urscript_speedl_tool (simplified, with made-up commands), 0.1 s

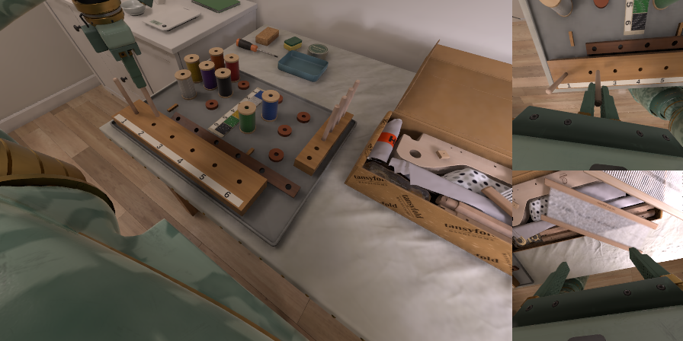R 584 141 -3, 0 100 0, 81 0 -59, 110. L -269 277 426, -1 100 0, 59 0 -80, 11. Base. Head 36 57. Camera 464, 0 84 54, 100 0 0

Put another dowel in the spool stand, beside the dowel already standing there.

right: speedl(in_tool([0.000, 0.000, 0.000, 0.00, 0.00, 0.00]), a=5)
right: rq_move(0)
left: speedl(in_tool([-0.054, -0.052, 0.055, 0.00, 0.00, 0.00]), a=5)
left: rq_move(255)
set_base([0.000, 0.000, 0.00])
set_head([0.00, 0.00])
